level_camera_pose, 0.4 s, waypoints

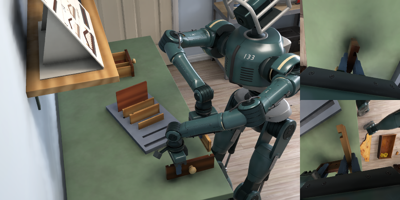R 153 1158 1346, -1 100 1, 96 1 29, 10. L 39 1243 1230, 4 100 2, -29 -1 96, 16. Base. Camera 1281, -4 58 81, 100 6 0
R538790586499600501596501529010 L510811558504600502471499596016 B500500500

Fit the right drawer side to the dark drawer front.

R539794587500600500595500530000 L510811558505600502471499596000
